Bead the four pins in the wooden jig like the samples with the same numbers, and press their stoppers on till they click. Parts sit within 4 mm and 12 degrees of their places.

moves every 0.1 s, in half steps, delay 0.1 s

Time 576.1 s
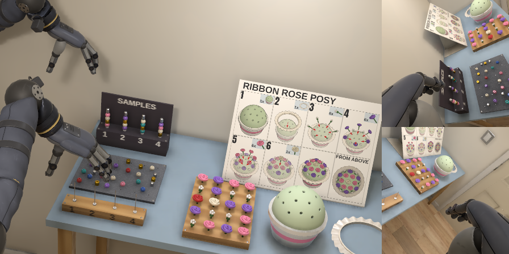C534 R465719522500600500599500517096t515488623i521606624m504606625r487607622l472604602e435694440 L444720635500600500401500483096t515512623i521394624m504394625r488393622l472396602e365717668

hold
R500498500
R500490500e500492500 L500502500e495494502
R500482500e500482500 Le487488502
R498474499e500474500 Le483480502
R498470499e500468500 Le480476503
R500466500e500464500 Le480472503
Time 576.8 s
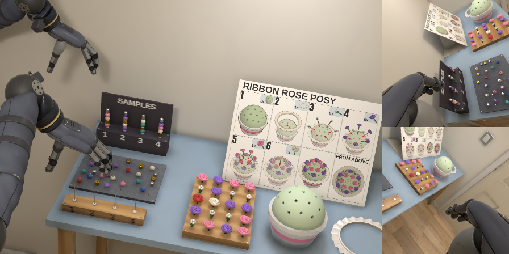C534 R465714522500600500599500517096t515488623i521606624m504606625r487607622l472604602e435688440 L444720635500600500401500483096t515512623i521394624m504394625r487393622l472396602e363714668

R500462500e500462500 Le480470503
R500462500e500462500 Le480470503
R500464500e500464500 Le481472501
R500468500e500468500 Le484474500
R500474500e500474500 L500498500e488478501
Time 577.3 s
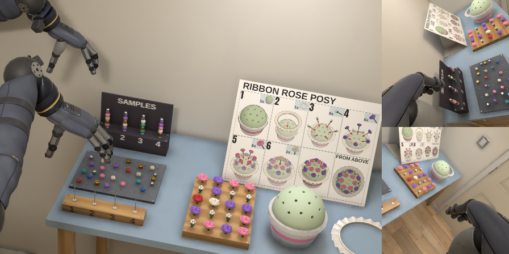C534 R465704522500600500599500517096t515488623i521606624m504606625r487607622l472604602e435679440 L444720635500600500401500483096t515512623i521394624m504394625r487393622l472396602e358706669

R500482500e500482500 Le493486501
hold
hold
hold
hold
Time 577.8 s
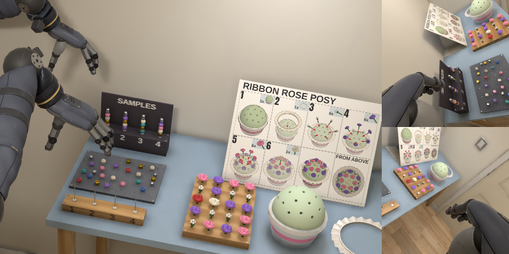C534 R465701522500600500599500517096t515488623i521606624m504606625r487607622l472604602e435676440 L444720635500600500401500483096t515512623i521394624m504394625r487393622l472396602e357704669

hold
Li499500500m500510500r500504501
Li497500500m500534493r500524499l501512505
Li495500500m501555471r501558481l504543504
Li495500500m502550457r502560455l507563481
Lm502529461r503540449l506551455
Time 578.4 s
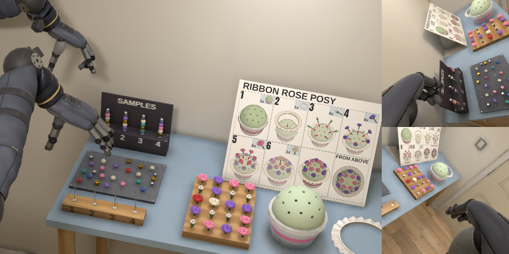C534 R465701522500600500599500517096t515488623i521606624m504606625r487607622l472604602e435676440 L444720635500600500401500483076t515512623i517395624m505447600r488448604l476438606e357704669

Lm501509478l503523457
hold
Lm500500494l500500494
Lr500499496l500500496
hold
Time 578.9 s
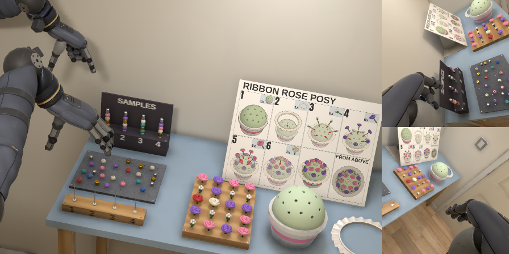C534 R465701522500600500599500517096t515488623i521606624m504606625r487607622l472604602e435676440 L444720635500600500401500483072t515512623i515395624m506456575r490460569l479462562e357704669

Lr500500498
L500504496t500494502i500512502
L504514488t500488501i500517498
L507520488i500516497
L504512493t500489499i500512488
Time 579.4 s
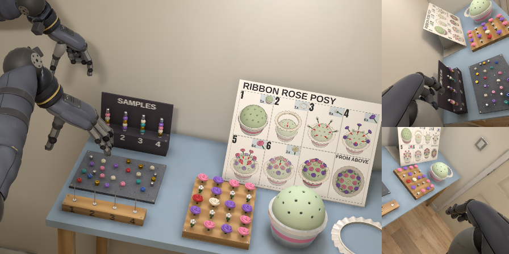C534 R465701522500600500599500517096t515488623i521606624m504606625r487607622l472604602e435676440 L445723633500600500401500483053t515502625i515411623m506456574r490460567l478461560e358706668

L501504498t500491495i501512484
Lt500489489i501511487
Lt500488484i501510494
Lt501489486i501510499
Lt501489492i501511500
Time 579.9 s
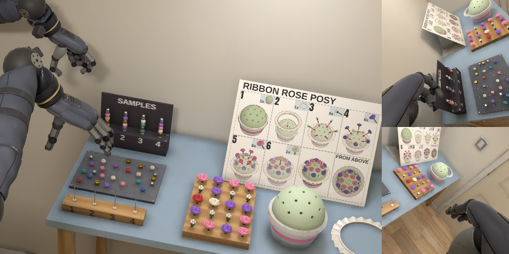C534 R465701522500600500599500517096t515488623i521606624m504606625r487607622l472604602e435676440 L445723633500600500401500483027t516485609i517428608m506456574r490460567l478461560e358706668

Lt501490497i501505500
L501500498t501489499i500504500
L506510494t500496500i500501499
L516530484t499503500i500503499m500500498r500499498l501500498e517532486
L525552470501502498500t501500500i500501500m500500501r500499500l501500500e527558471
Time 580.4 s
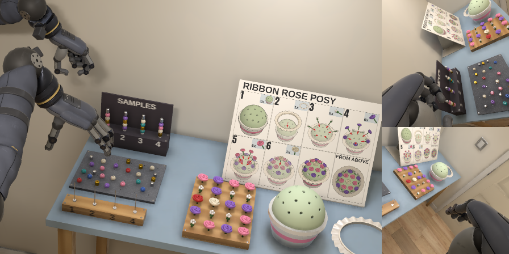C534 R465701522500600500599500517096t515488623i521606624m504606625r487607622l472604602e435676440 L448727630500600500401500483015t516476607i518436607m506456573r490460566l479461559e360709667

R500500500 L529568459t501497500m500500501e532578458
L527576453t501496500l500500501e530586448
L522576451500498500500t500500499i500501500e525586441
L516568454500496500500t500499499i501503499m500500498r500500498l500500498e517574443
L508552464500496500500t500500499i500501500m500499500r500501500l500500499e509556455
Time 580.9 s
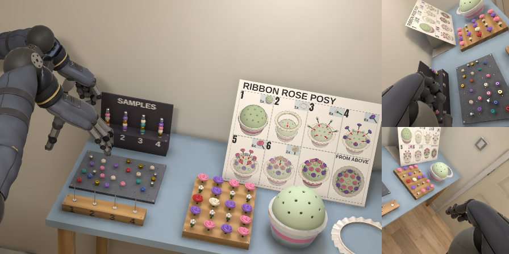C534 R465701522500600500599500517096t515488623i521606624m504606625r487607622l472604602e435676440 L454746618500600500402500482011t517472606i518437608m506457573r490459566l479461559e366730653

L502530479t500498500i500502499m500500499r500500498l500500499e504532472
Lt500498500m500500498r500500498l500500498e502512488
Lt500498501i500499500m500500501r500500501l500500501
hold
hold
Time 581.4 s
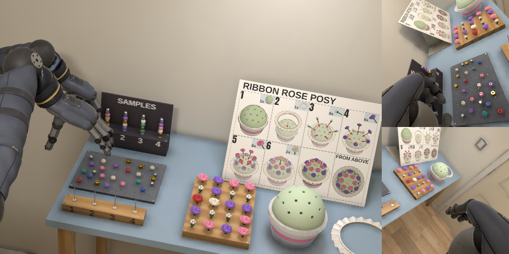C534 R465701522500600500599500517096t515488623i521606624m504606625r487607622l472604602e435676440 L454749617500600500402500481009t517470606i518437607m506456574r491460566l479461559e367734650

L509510500500490500500
L519520503500482500500
L528530506500474500500
L535538510500468500500
L543548512500466500500
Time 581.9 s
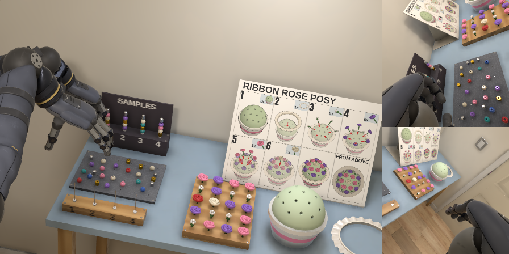C534 R465701522500600500599500517096t515488623i521606624m504606625r487607622l472604602e435676440 L461756618500600500408500461009t517470607i518436608m506456574r490460566l479461560e371738645

L548552512500466500500
L550554513500464500500
L550554513503464499500
L550554513503466499500
L551552511501466498500
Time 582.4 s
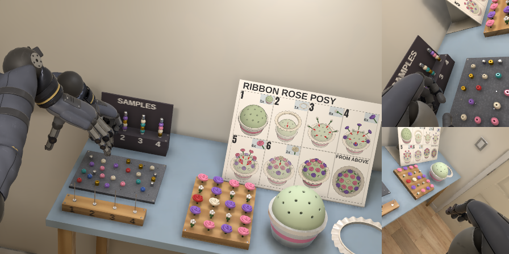C534 R465701522500600500599500517096t515488623i521606624m504606625r487607622l472604602e435676440 L474770622499600500425499434009t517470607i518436608m506456574r490460566l479461560e380742633

L550552513501464498500
L548550512501464498500
L540544510500466500500
L532534508500466500500
L524524506501470498500
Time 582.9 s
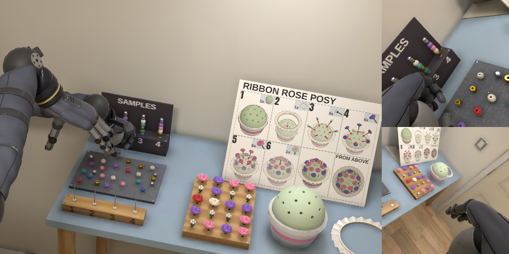C534 R465701522500600500599500517096t515488623i521606624m504606625r487607622l472604602e435676440 L484781625499600499447499415009t517470607i518436608m506456574r490460567l479461560e392741621

L516516504501478498500
L510510503501488498500
L505506503
hold
L500498500500500500500
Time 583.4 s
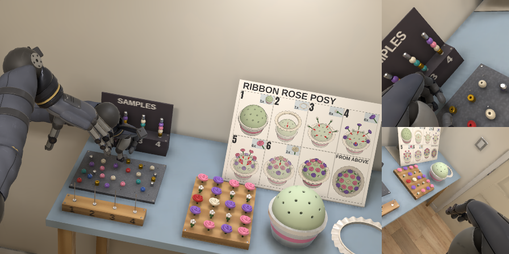C534 R465701522500600500599500517096t515488623i521606624m504606625r487607622l472604602e435676440 L487784626500600500457500410009t517470607i518436608m506456574r490460566l479461560e395740617

hold
hold
L502518501
L505532503
L504532502t500498499i500502499m500500498r500500498l500500499
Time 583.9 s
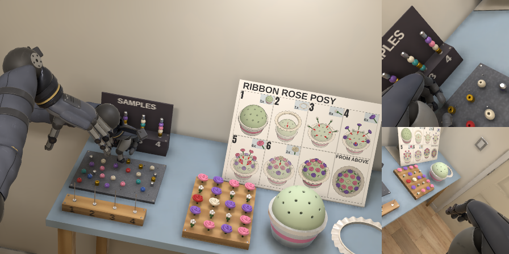C534 R465701522500600500599500517096t515488623i521606624m504606625r487607622l472604602e435676440 L487787626500600500457500410009t517470607i518436608m506456574r490460567l479461560e396740616

L502520501t500497500i500503500m500501500r499500500l501500500
L500514500t500496500i500505500m500500501
Lt500496500m500500501l500500501
L500502500i501505500
hold
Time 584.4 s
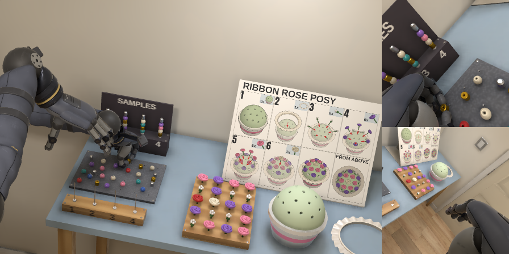C534 R465701522500600500599500517096t515488623i521606624m504606625r487607622l472604602e435676440 L488791626500600500457500410001t517465606i518441608m506457574r490460566l478461560e396740615

Lt500503500i500501500
Lt500501499i500501499m500500498r500500498l501500498
L498498499m500500497r501500497
L498478499500506500500t500498499i500502499m500500497l501500497e497496514
L500454491500512500500m500500497r500500497l500500497e498492520
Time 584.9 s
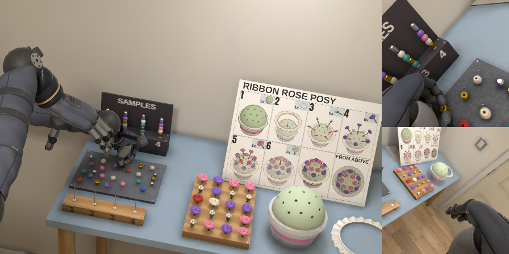C534 R465701522500600500599500517096t515488623i521606624m504606625r487607622l472604602e435676440 L487789626500600500455500411002t517467606i518442607m506457571r490460564l479461558e395740616

L507446463500516500500m500500497
L511450429500520500500r500499498l500499498
L516456404500522500500t500498500i500502500
L515462397500522500500r500499499
L516464395499522502500
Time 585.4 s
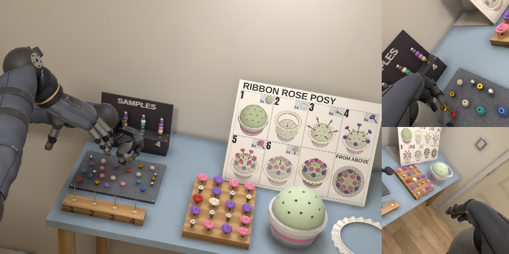C534 R465701522500600500599500517096t515488623i521606624m504606625r487607622l472604602e435676440 L490776607500600500440500420001t517466606i518443608m506457569r490459561l479460555e398739612

L516464395500520500500i501503499
L516466395500522500500e527484458
L514470394500522500500e527482458
L515478401500522500500
L513490409499520502500
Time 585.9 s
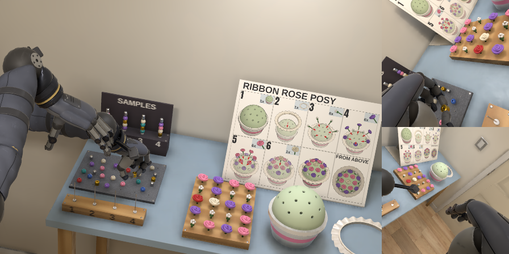C534 R465701522500600500599500517096t515488623i521606624m504606625r487607622l472604602e435676440 L495768579500600500425500434001t517466606i519443608m506457569r490459561l479460555e405735600

L510500431497518501500
L507506454498514499500e508492489
L502506479e506490506
L502504496500502500500e506492510
hold
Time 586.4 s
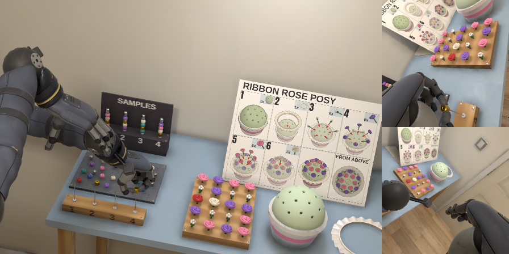C534 R465701522500600500599500517096t515488623i521606624m504606625r487607622l472604602e435676440 L496769568500600500419500442001t517466606i519443608m506457569r490459561l479460555e408733597

L500502500
Lt501497499
hold
hold
L502504501
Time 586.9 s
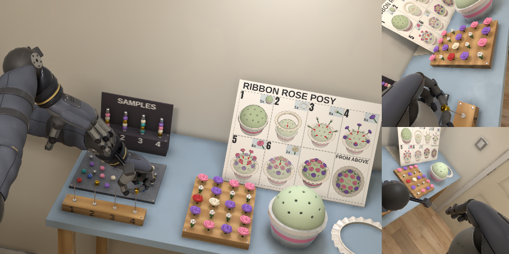C534 R465701522500600500599500517096t515488623i521606624m504606625r487607622l472604602e435676440 L496769568500600500419500442001t518466607i519443608m506457569r490459561l479460555e408733597

L503508499
L501512498
L500518500
L500534500
L500548500
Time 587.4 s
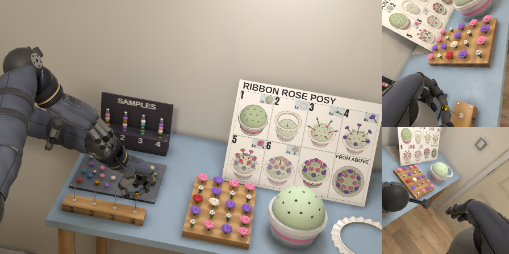C534 R465701522500600500599500517096t515488623i521606624m504606625r487607622l472604602e435676440 L497774568500600500419500442001t518466607i519443608m506457569r490459561l479460555e407734596

L498556499
L498554499t501498499i500502499e496504500
L500536500t500499500i500501500
L501518503t500501500i500499500
Lt500502500i500498500
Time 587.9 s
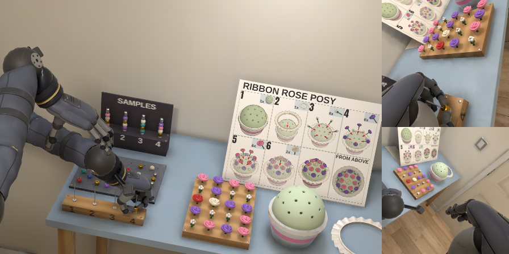C534 R465701522500600500599500517096t515488623i521606624m504606625r487607622l472604602e435676440 L497785568500600500419500442002t518466607i519443608m506457569r490459561l479460555e406735595

Lt500504501i500497500
hold
Lt500501500i500497500m500500501r500500501l500500501
Lt500499499i499498499m500500503r500500502l500500502
L500496500t500500499i499496500m500500504r500501503
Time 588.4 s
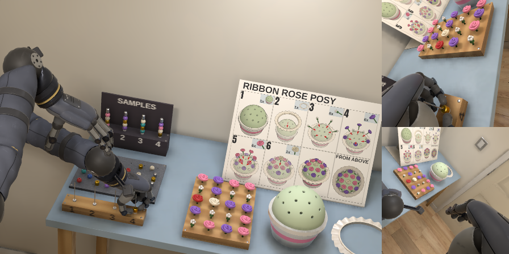C534 R465701522500600500599500517096t515488623i521606624m504606625r487607622l472604602e435676440 L497785568500600500419500442007t518469607i519439608m506457570r490459562l478460556e406735595

L500478500500496500500i499497500m500500504r500500502l500500502
L500456500500492500500r500500502l500500502
L500430500501488498500m500500502r500500502e520472513
L500418504500484500500e525464516
L505436537500484500500l500501501e519472524
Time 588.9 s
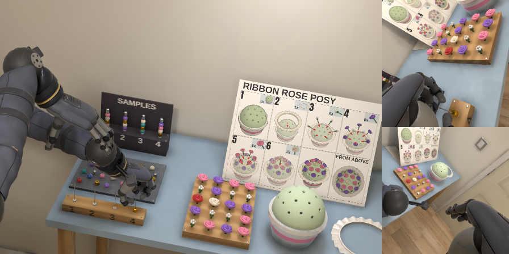C534 R465701522500600500599500517096t515488623i521606624m504606625r487607622l472604602e435676440 L497772568500600500424500435009t518470607i518436608m506457574r490460565l478460559e410730597

L510466569500484500500
L512498591499482502500l501501501
L514520596499482502500
L514534596500484500500
L514538596501484498500
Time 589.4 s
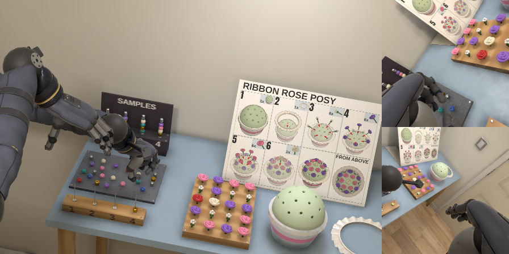C534 R465701522500600500599500517096t515488623i521606624m504606625r487607622l472604602e435676440 L500772591500600499435499424009t518470607i518436608m506457574r490460566l479461560e410728605

L514540596500482500500
L513538593500482500500
L512534586503482499500
L511530576503484499500
L508522557500486500500
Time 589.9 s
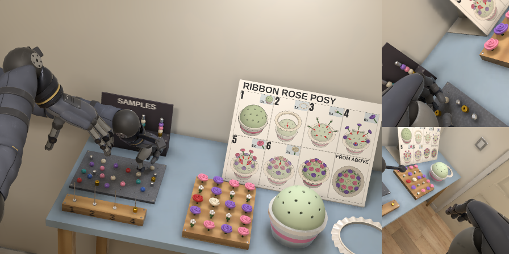C534 R465701522500600500599500517096t515488623i521606624m504606625r487607622l472604602e435676440 L503782614500600500448500415009t518470607i518436608m506457574r490460566l479461560e411725608

L506514540500490500500
L503506520501494498500
L500502509
L501500503
hold
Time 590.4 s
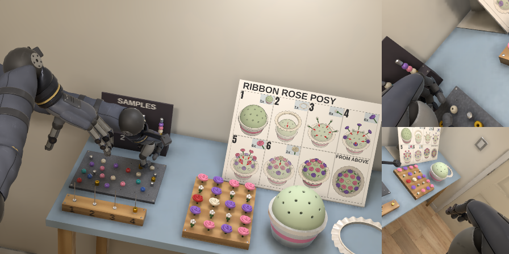C534 R465701522500600500599500517096t515488623i521606624m504606625r487607622l472604602e435676440 L504784620500600500453500412009t518470607i518436608m506457574r490460566l479461560e412723608

hold
hold
L503518499
L506534501i500501500
L506534501t500497499i500503499m500500499r500500499l500500499
L503522499t500497500i500504500m500499500r499500500l500499500
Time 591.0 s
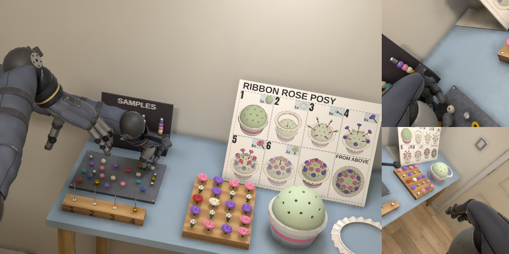C534 R465701522500600500599500517096t515488623i521606624m504606625r487607622l472604602e435676440 L505788620500600500452500412009t518470607i518436608m506457574r490460566l479461560e414721603

L500512500t500495500i501505500l500499500
L500506500i501505500m500500501r500500501l500500501
hold
Lt500501499i500502499m500500499r500500499l500501499
Lm500500497r500500497l500500497
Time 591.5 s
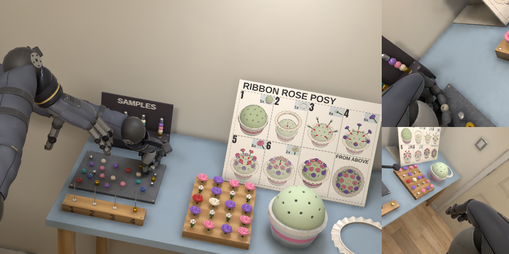C534 R465701522500600500599500517096t515488623i521606624m504606625r487607622l472604602e435676440 L506791620500600500452500412003t517467607i518440608m506457574r490460566l479461560e415720602

Lt500499499i500503499
L499498502m500500497r500500497l501500497
L498480499500504500500i500502500m500500497r500499498l501499498
L498460495500510500500t500497499m500500497r500499498
L494448469500516500500i500502499l500499499e477522542
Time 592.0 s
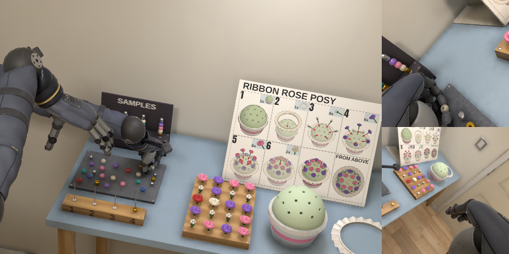C534 R465701522500600500599500517096t515488623i521606624m504606625r487607622l472604602e435676440 L505788620500600500451500413003t517467606i518441608m507456570r490460562l479460556e413723606

L488448439500518500500r500499499e479520530
L485454414500520500500
L483460405499520502500
L484464403499520502500
L484464403499520502500
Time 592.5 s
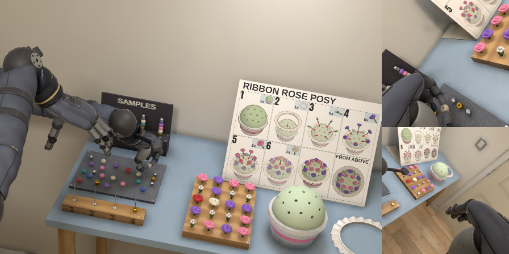C534 R465701522500600500599500517096t515488623i521606624m504606625r487607622l472604602e435676440 L502776601500600500436500423003t517467606i518441608m507456568r490459561l479460555e409728608

L483464402500520500500
L482468404500520500500
L484480407499520502500
L486490417499518502500e506500476
L489500437500516500500
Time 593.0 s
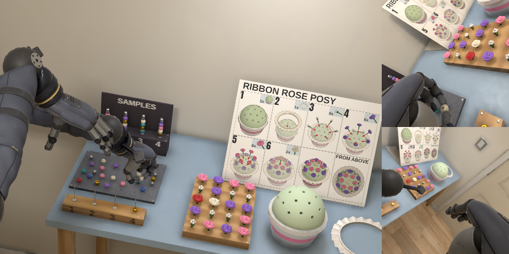C534 R465701522500600500599500517096t515488623i521606624m504606625r487607622l472604602e435676440 L498768576500600500423500436003t517467606i518441608m507456568r490459561l479460555e410730601

L494504460500514500500
L497506480
L498506495
hold
hold
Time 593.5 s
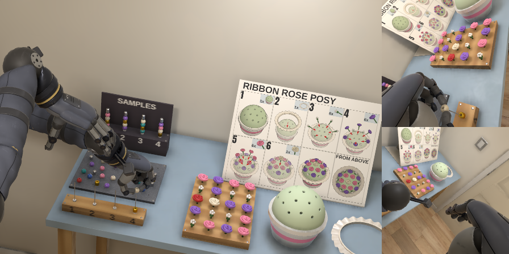C534 R465701522500600500599500517096t515488623i521606624m504606625r487607622l472604602e435676440 L496769568500600500419500442003t517467606i518441608m507456568r490459561l479460555e409730599

hold
L500504500
L500508500
L500512500
L500516500
